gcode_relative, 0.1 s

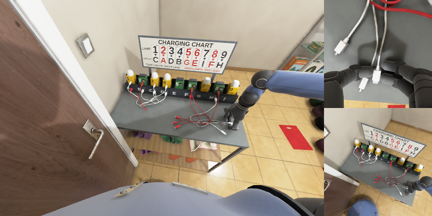R 568 -439 2, 0 0 -100, 99 -11 0, 16, tips 0 -21 157, 15 17 160, -15 16 160. Base. Camera 130 -5 711, 62 2 -78, 3 -100 -1

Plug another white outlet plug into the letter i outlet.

G91 G1 X0.0 Y0.0 Z0.0 A0.0 B0.0 C0.0 S13.3
M100 (index) 0.0 -3.6 0.2
M100 (middle) 0.0 -2.1 0.2
